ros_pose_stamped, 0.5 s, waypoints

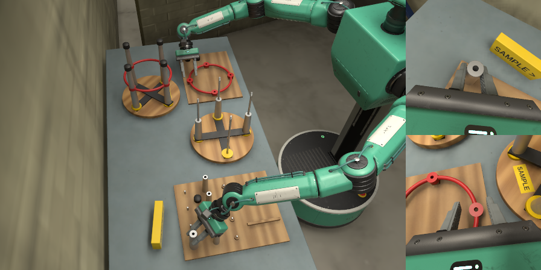R 698 -430 57, 8 70 -71, 99 -12 -1, 49. L 922 376 82, 69 15 -70, 22 -98 0, 26. Base. Camera 1021 787 1172, -19 -59 -79, -95 30 0
right_pose: {position: {x: 0.6985, y: -0.4305, z: 0.0573}, orientation: {x: -0.693, y: -0.612, z: -0.284, w: 0.255}}
right_gripper: {position: 0.0490}
left_pose: {position: {x: 0.9216, y: 0.3756, z: 0.0825}, orientation: {x: -0.918, y: -0.101, z: -0.382, w: 0.041}}
left_gripper: {position: 0.0260}
base: {forward: 0.0000, left: 0.0000, turn_left: 0.000}

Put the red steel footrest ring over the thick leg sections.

right_pose: {position: {x: 0.6985, y: -0.4305, z: 0.0571}, orientation: {x: -0.693, y: -0.612, z: -0.284, w: 0.255}}
left_pose: {position: {x: 0.9205, y: 0.3737, z: 0.1309}, orientation: {x: -0.918, y: -0.100, z: -0.382, w: 0.043}}
left_gripper: {position: 0.0003}
